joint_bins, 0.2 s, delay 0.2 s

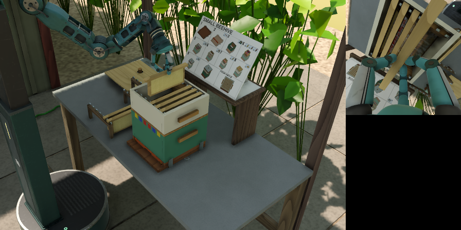R joints 36 41 87 -41 -91 -140, 463 -405 423, 0 -23 -97, 2 97 -23, 18, tips 0 -26 153, 11 6 148, -11 6 148. Torso joints 832. Base. Camera -522 -1620 1360, 52 61 -61, 77 -64 1

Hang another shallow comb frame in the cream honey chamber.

128 122 124 128 136 135 5 128 123 130 133 131 132 123 131 132 128 128 128 128
